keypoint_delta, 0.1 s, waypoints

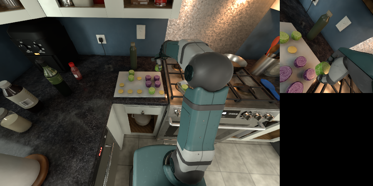R 141 475 659, 10 99 2, -17 -1 99, 25, tips 15 18 124, 15 73 125, 6 44 65. Base. Head 0 50. Camera 1539, 0 77 64, 100 0 0

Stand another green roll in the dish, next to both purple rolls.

R529500484498499511505499482t500505499i500495499m500500500 B500500500
